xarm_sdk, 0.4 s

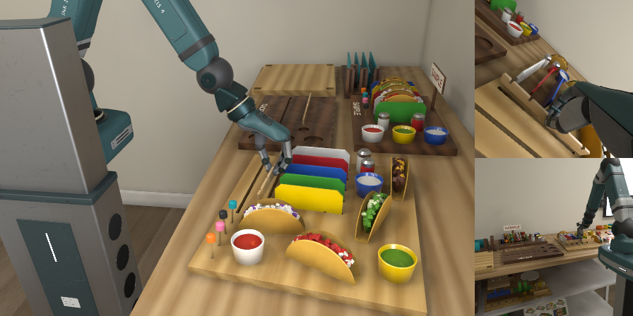R 8 -485 65, -1 0 -100, -12 -99 0, 1, tips 15 40 124, 22 56 126, 5 56 125. Base. Camera -757 -583 495, 86 20 -46, 19 -98 -6
arm.set_servo_cartesian([8.3, -485.5, 64.7, 180.0, 0.6, -6.9])
arm.set_gripper_position(11)
arm.move_thumb(15.0, 39.8, 124.3)
arm.move_index(22.0, 56.2, 125.6)
arm.move_middle(4.9, 55.9, 125.2)
base.move(0.0, 0.0, 0.0)

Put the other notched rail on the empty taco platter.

arm.set_servo_cartesian([45.5, -473.1, 80.0, 178.6, 0.1, -3.3])
arm.set_gripper_position(4)
arm.move_thumb(14.3, 45.9, 122.4)
arm.move_index(21.8, 53.6, 124.8)
arm.move_middle(4.9, 52.4, 123.7)
